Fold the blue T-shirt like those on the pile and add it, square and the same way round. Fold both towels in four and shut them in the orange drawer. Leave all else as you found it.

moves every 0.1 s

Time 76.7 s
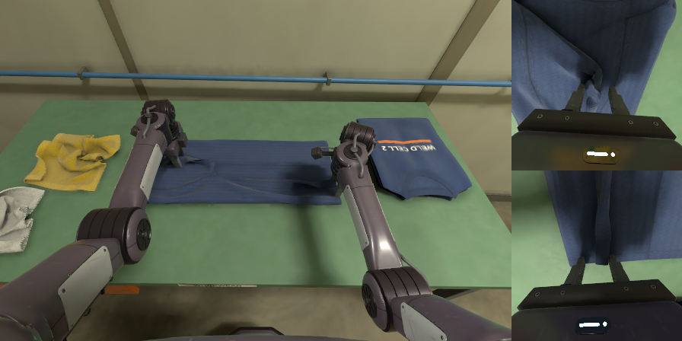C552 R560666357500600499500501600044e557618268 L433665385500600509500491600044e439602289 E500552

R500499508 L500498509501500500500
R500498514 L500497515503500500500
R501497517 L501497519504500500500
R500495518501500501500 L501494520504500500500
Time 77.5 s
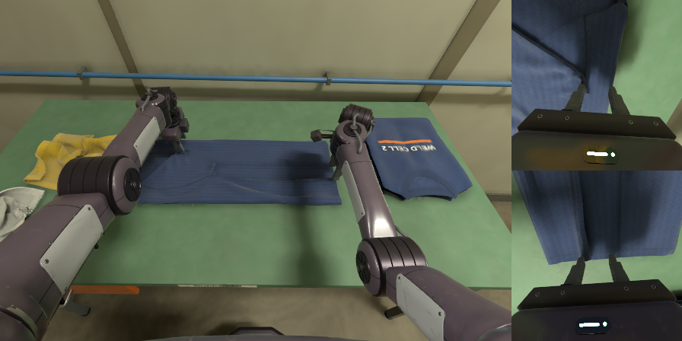C552 R560661370499600501500499600044e555610280 L433660400500598520500480598044e438583300 E500552

R501479505502500500504 L501478496501500500504
R502480503502500499500 L501477493
R502480503502500500500 L501477492500500500505
R502481501502500500500 L502478492
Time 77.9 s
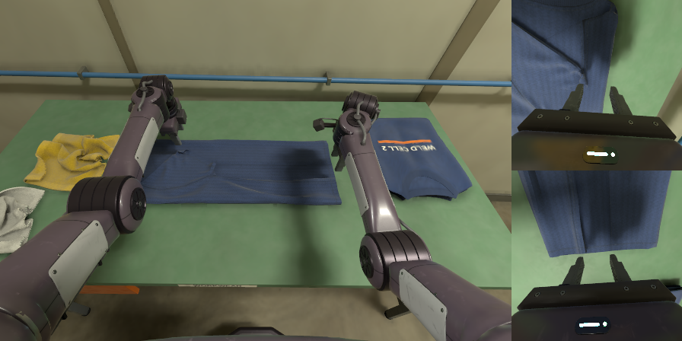C552 R561652372500600504500496600048e556609281 L434650399500598520500480598049e439591296 E500552

R502481500 L502479492
R501485499501500500500 L501483492
R501489499501500500503 L501488493
L501493496
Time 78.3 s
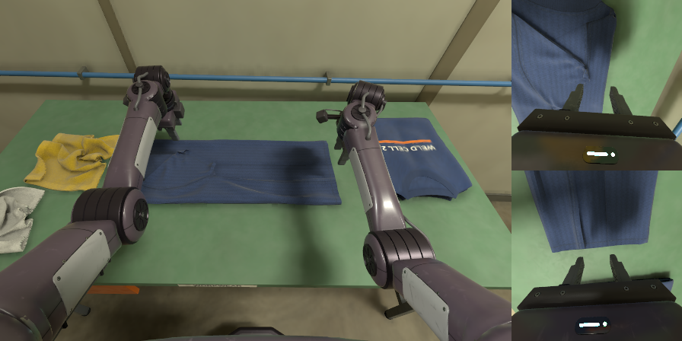C552 R561646372500600506500494600048e558609282 L434643396500598520500480598049e439595294 E500552

R500498499
hold
hold
hold
hold
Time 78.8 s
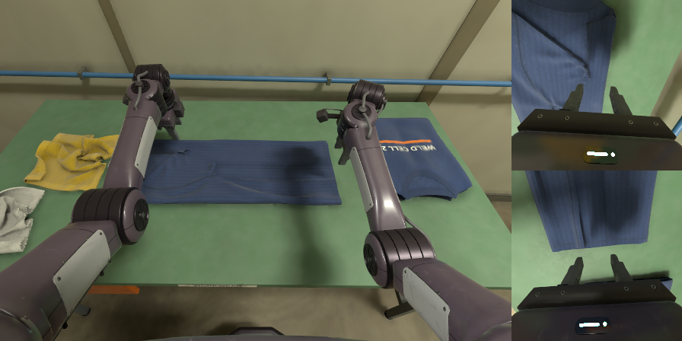C552 R561645372500600506500494600051e558608282 L434643396500598520500480598049e439595294 E500552

R500497499 L500497498
R500490499e498489503 L500490498e499487502
R500482499e498480503 L500482498e499479502
R500476498e499476503 L499475497e499475503
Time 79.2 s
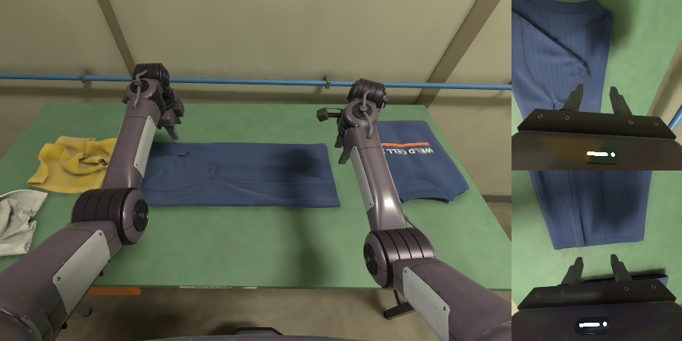C552 R561645372500600506500494600051e558610282 L434642396500598520500480598049e439596294 E500552

R500475497e499477503 L500475497e500475503
R501477498e499477504 L500477498e500474504
R501480499e498477504 L501480499e500475504
R500484499e497478503 L500484499e500476503
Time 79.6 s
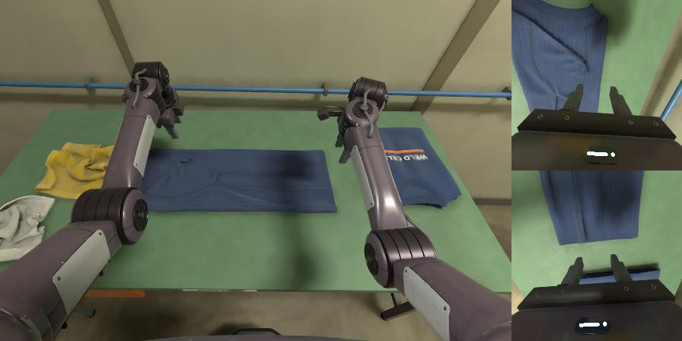C552 R561644372500600506500494600051e558609282 L434641396500598520500480598049e439596294 E500552

R500491499e497483502 L500491498e500481503
hold
hold
hold
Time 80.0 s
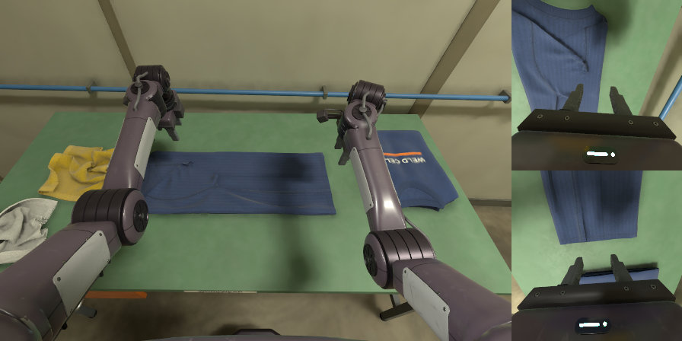C552 R561646372500600506500494600051e558609282 L434643396500598520500480598049e439595294 E500552

hold
hold
L500498498 B500497503
B501490510
